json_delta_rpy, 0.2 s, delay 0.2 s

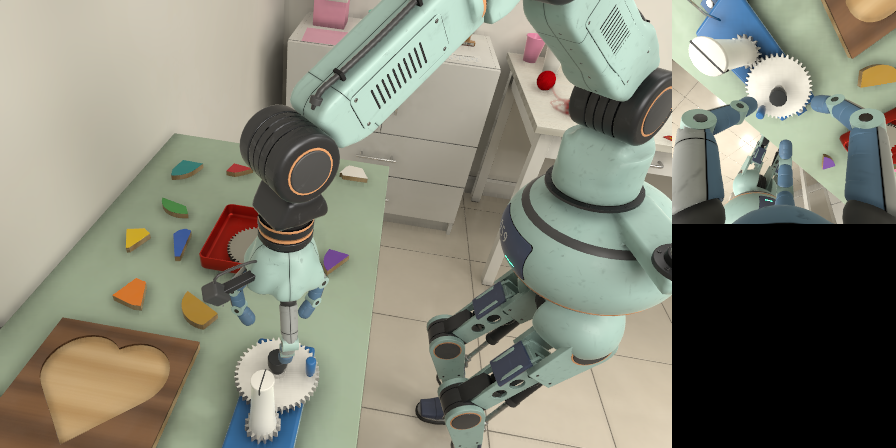R 493 329 117, 1 1 -100, 21 -98 -1, 68, tips 0 -42 146, 38 20 146, -34 22 146. Base. Camera 470 730 606, -6 -78 -62, -100 1 9

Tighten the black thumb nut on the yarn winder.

{"arm": {"position": {"x": -3.0, "y": -16.8, "z": 23.7}, "rotation": {"roll": 0.0, "pitch": 0.3, "yaw": 6.2}, "grip": 0.50}}
